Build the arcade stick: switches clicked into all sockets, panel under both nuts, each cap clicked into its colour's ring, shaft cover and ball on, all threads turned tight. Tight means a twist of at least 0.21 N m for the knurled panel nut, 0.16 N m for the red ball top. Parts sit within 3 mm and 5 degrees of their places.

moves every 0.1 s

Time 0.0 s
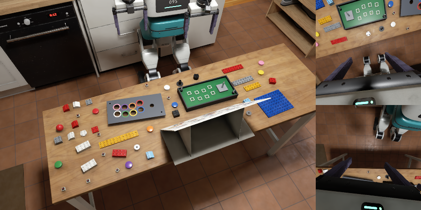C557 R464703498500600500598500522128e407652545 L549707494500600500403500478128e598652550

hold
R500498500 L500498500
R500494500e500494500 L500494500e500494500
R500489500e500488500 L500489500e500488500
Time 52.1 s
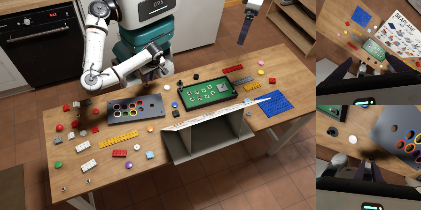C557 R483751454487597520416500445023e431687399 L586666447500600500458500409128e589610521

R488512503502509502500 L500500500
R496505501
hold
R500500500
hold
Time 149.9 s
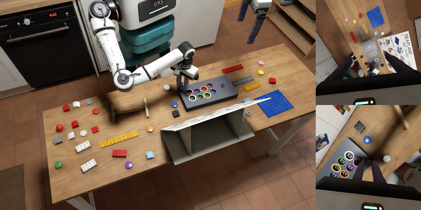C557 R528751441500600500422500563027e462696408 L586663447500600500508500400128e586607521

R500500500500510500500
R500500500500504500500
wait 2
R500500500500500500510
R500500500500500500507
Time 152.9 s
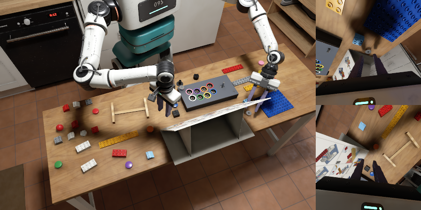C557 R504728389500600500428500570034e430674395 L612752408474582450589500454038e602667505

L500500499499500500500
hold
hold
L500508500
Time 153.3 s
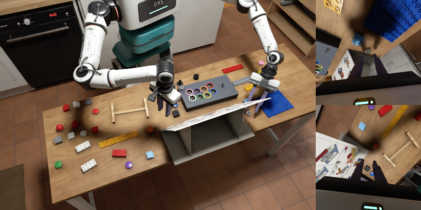C557 R504728389500600500428500569034e430674395 L613753408474582449589500454038e602668505

L500515500
L500517500
L501514499
L500510500
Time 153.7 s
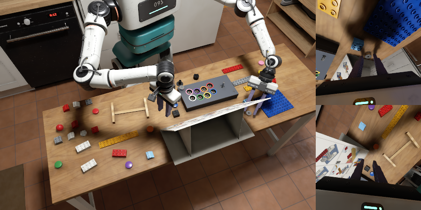C557 R504728389500600500428500569034e430674395 L613759408474582449589500454038e600673504

L499506500
L500503500
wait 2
L500500500500500500462
hold
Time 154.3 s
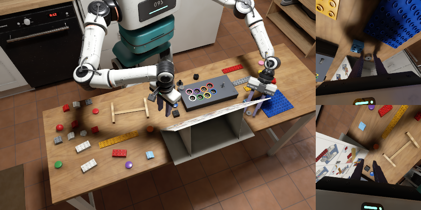C557 R504728389500600500428500569034e430674395 L613761408474582449589500454038e600674503

hold
hold
hold
hold
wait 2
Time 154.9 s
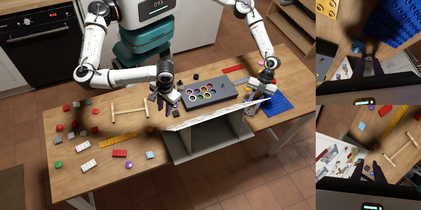C557 R504728389500600500428500569034e430674395 L613761408474582449589500454027e600674503

L500485500
L500471502
L501469514e513471521
L500475529e517471532
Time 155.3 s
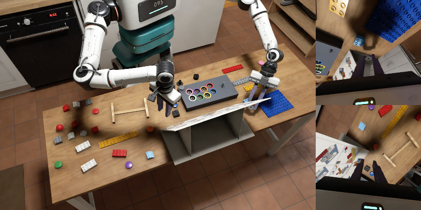C557 R504728389500600500428500570034e430674395 L613750412474582449589499455027e603666508

Re499500500 L499482544500501501500e518474545
L497487555500502501500e516481554
L492491558501503501500e511486558
L486494558e506493560
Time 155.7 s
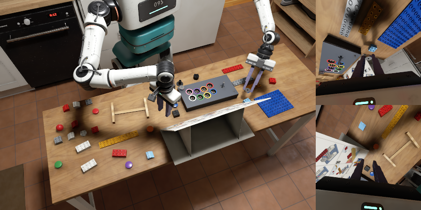C557 R504728390500600500428500569034e430674395 L610744435473582449588499453027e610656531

L479497556501502501500e502501559
L473499554500503501500e497506559
L467499550500503500500e493508554
L462500546e489509549
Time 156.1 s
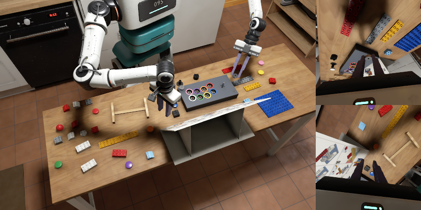C557 R504728390500600500428500569034e430674395 L597744458472582450587499450027e609658558

L457500541501502501500e488509544
L453501536501503501500e486509536
L453506530
L457513524500502500500
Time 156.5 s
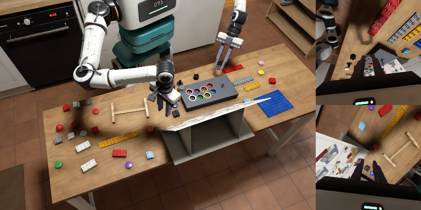C557 R504728390500600500428500570034e430674395 L577745473471582451586499448027e603661575

L469523516
L482530509500501501500
L492530504
L498524501e504506489
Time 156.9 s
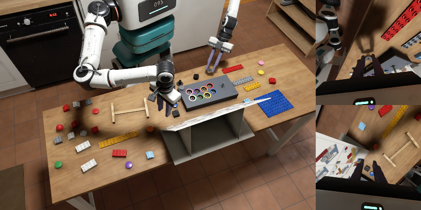C557 R504728389500600500428500570034e430674395 L570758477469581451585500447027e604663573

L500513500e502505495
hold
L501500500
hold
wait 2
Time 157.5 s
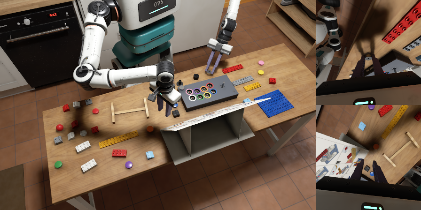C557 R504728389500600500428500569034e430674395 L570760477469582451585500447027e604664572

L500502500
L500504500
L500504500
hold
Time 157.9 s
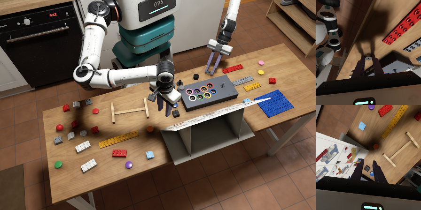C557 R504728389500600500428500569034e430674395 L570761476469582451585500447027e605665571

L500501500
L500501500500500500512
hold
hold
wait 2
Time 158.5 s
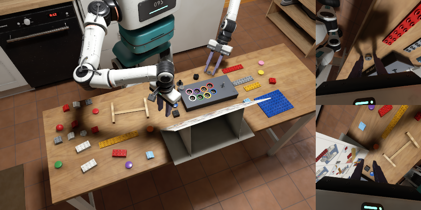C557 R504728389500600500428500570034e430674395 L570761476469582451585500447039e605665571

hold
L500499500
L499496500
L500493500
L500490500
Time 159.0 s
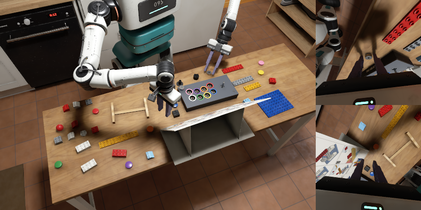C557 R504728389500600500428500570034e430674395 L570760477469582451585500447039e604665572

L500489500
L500490500
L500492500
L500496500
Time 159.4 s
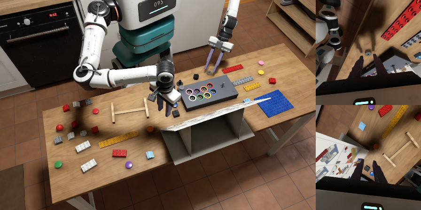C557 R504728389500600500428500570034e430674395 L570755477469582451585500447039e603664574

hold
hold
L499496500505497497500
L499493500510493495500
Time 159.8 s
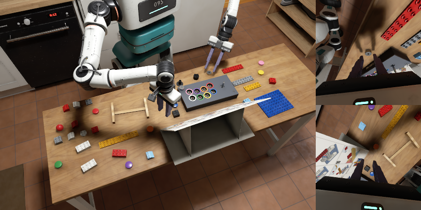C557 R504728390500600500428500569034e430674395 L570754477472584453586500449039e603664574

L500493499516487492500
L501496500522483490500
L502499499524482490500
L501503499524482492500
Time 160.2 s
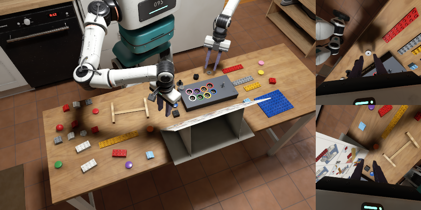C557 R504728389500600500428500570034e430674395 L570752477492597476595500469039e610662555

L500504500521484495500e506492437
L500503501516488497500e500494453
L500501501509493498500
hold
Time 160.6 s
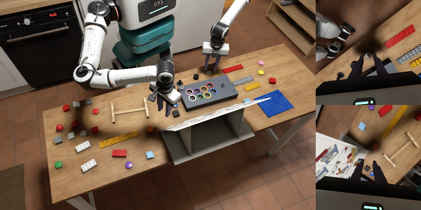C557 R504728389500600500428500570034e430674395 L570754476500600499599500487039e611660535

hold
hold
L500508500
L500514500
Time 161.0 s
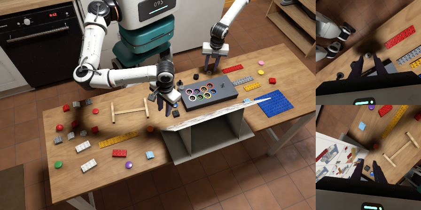C557 R504728389500600500428500569034e430674395 L570755477500600500599500488039e611661534

L500516500
L500514499
L500510500
L500506500
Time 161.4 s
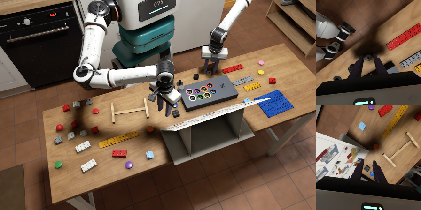C557 R504728389500600500428500570034e430674395 L570761477500600500599500488039e610664533

L500503500
hold
hold
L500500500500500500462
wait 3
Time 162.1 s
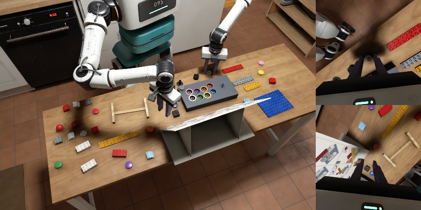C557 R504728389500600500428500570034e430674395 L570762477500600500599500488039e610664533

hold
hold
hold
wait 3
L500485500
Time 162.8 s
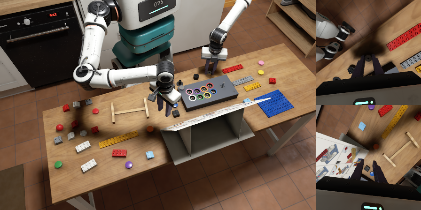C557 R504728389500600500428500570034e430674395 L570761477500600500599500488027e610664533

L502471499
R500500500 L512467498501496500500
L524469496501490500500
L538473490500484500500e500486515
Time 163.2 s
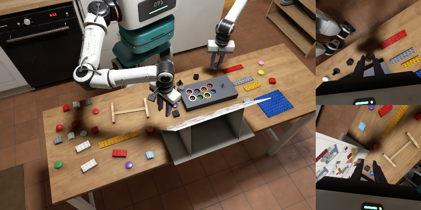C557 R504728389500600500428500569034e430674395 L578747475500600500600500498027e611658538

L547478484500479500500e500488509
L547485474501477500500
L540491462501477500500
L527497451500477499500
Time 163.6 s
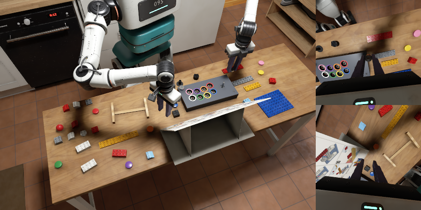C557 R504728389500600500428500569034e430674395 L597741461499600501594501533027e611655535

L514500445499477499500
L501502446499477499500
L493505452499478499500e486501454
L492511467499483499500
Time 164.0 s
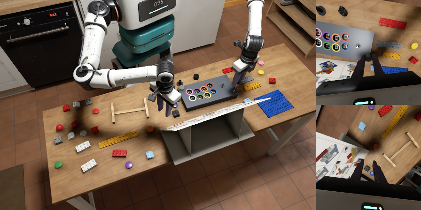C557 R504728389500600500428500569034e430674395 L597742440499600500578501563027e606656514

L495514481499489499500
L498511493
hold
L499500500500500500500
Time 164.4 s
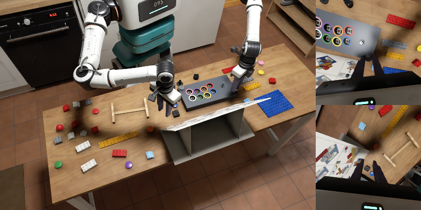C557 R504728389500600500428500569034e430674395 L596746437500600500574500568027e604658509

hold
L500500500
L500502501
L501505501
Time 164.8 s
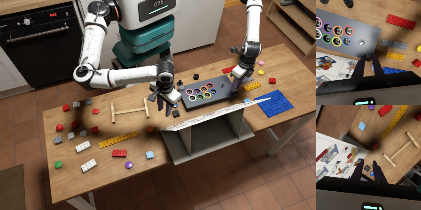C557 R504728389500600500428500569034e430674395 L596746437500600500574500568027e604658509

L501506501
L500506500
L499506500
L500506500
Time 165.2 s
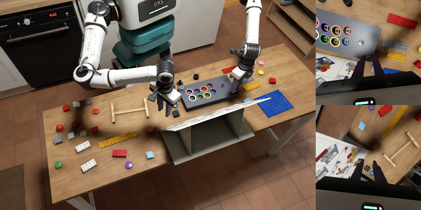C557 R504728389500600500428500570034e430674395 L596749437500600500574500568027e604660508

L500505500
hold
hold
L500502500500521500500
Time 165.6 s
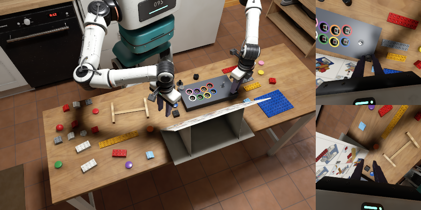C557 R504728389500600500428500569034e430674395 L597750437500600500576500564027e604660508

L500502500500542500500
L500502500500548500500
L499502500500549500500
L499502500500550501500
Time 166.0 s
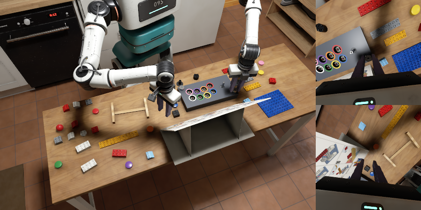C557 R504728389500600500428500569034e430674395 L597750437500600500600500497027e604661508

L499502500500550501500
L499502500499550501500
L499502500500550501500e500499500
L499502500500550500500
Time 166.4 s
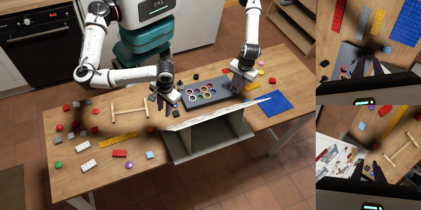C557 R504728389500600500428500570034e430675395 L597750437500600500571500429027e604662509

L499502500500549500500
L499502500500549500500
L499502500500550500500
L499502500500550501500
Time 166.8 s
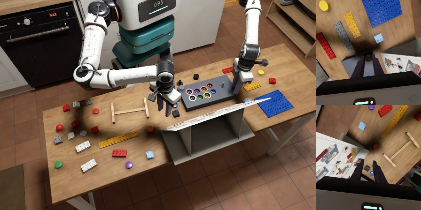C557 R504728389500600500428500570034e430675395 L597750437500600500503500400027e604662509

L499502500500550501500
L499502500500550500500e500500501
L499502501500550500500
L499502501500550500500
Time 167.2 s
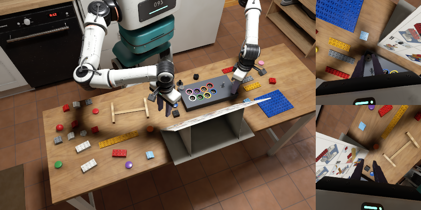C557 R504728389500600500428500569034e430674395 L597750437500600500434500425027e604663509

L499502501500550500500
L499502501500549500500
L499502501500546500500e500498500
L499502501500529500500
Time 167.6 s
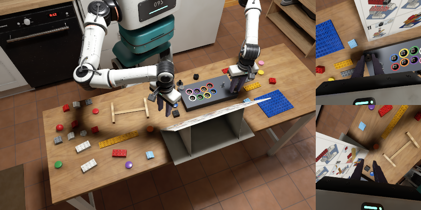C557 R504728389500600500428500569034e430674395 L597750437500600499401500484027e604663509

L499502501501510500500
hold
hold
L499502501500500500510
L499502501500500500507
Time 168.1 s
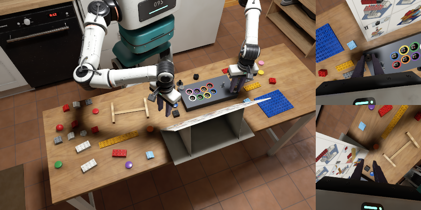C557 R504728389500600500428500569034e430674395 L597750437500600500401500488027e604662509

hold
hold
L500499500500488500500
L500499500500466500500
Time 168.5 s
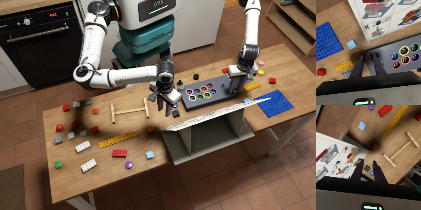C557 R504728389500600500428500570034e430674395 L596750437500600500402500481034e604663509

L500500500500450500500
L500500500500446501500
L500500500500446501500
L500500500500446500500
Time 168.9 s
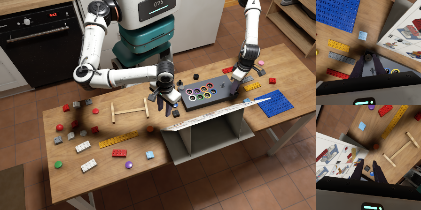C557 R504728389500600500428500570034e430674395 L596750437500600500445500417034e604663509

L500500500500445500500e500496499
L500500500500445500500
L500499499500446500500
L500499499500446501500
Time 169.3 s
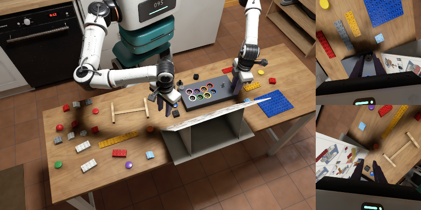C557 R504728389500600500428500570034e430675395 L596750437500600500525500403034e604662509

L500500500500446501500
L500500501501446500500
L500500500501446500500
L500500500500445500500e500496500
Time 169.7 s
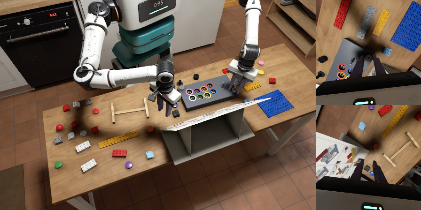C557 R504728389500600500428500569034e431675395 L596750437500600500589501453034e604662508

L500500500500445500500
L500499500500446500500
L500500500500446500500
L500500500500446500500
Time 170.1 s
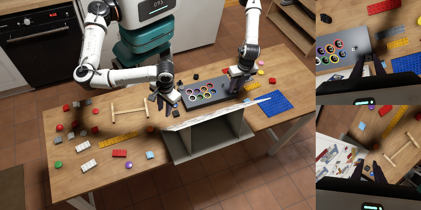C557 R504728389500600500428500569034e430674395 L596750437499600500594501535034e604661509

L500500499500446500500
L500500500500445500500e500496497
L500500500501445500500
L500499500501446500500
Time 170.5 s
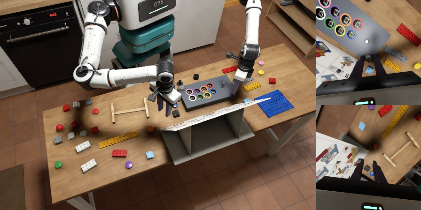C557 R504728389500600500428500569034e430674395 L596750437499600500537500593034e604660508

L500499500500446500500
L500500500500446499500
L500500500500446500500
L500500500500446500500e499496499
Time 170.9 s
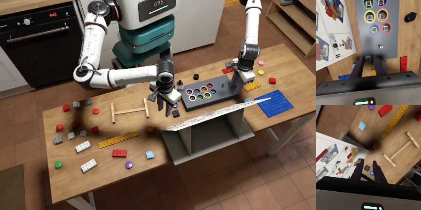C557 R504728389500600500428500570034e430674395 L596750437500600500456500590034e604660508

L501500500501458500500
L500500500501480500500
L500500500500495500500
hold
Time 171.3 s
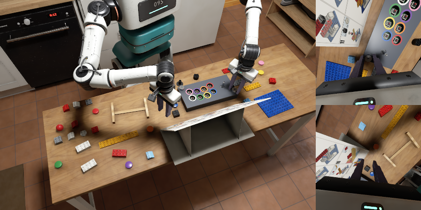C557 R504728389500600500428500570034e430674395 L596750437500600500425500566034e603659508

L500500500500500500466
hold
hold
hold
